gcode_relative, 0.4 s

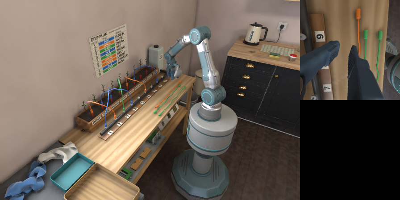R 369 -376 93, -11 -20 -97, -81 59 -3, 24. Base. Camera 170 1177 1001, 21 -78 -60, -97 -25 -1

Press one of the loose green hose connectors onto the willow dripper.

G91 G1 X-37.5 Y-0.3 Z-0.7 A-11.4 B9.3 C5.0 S24.3
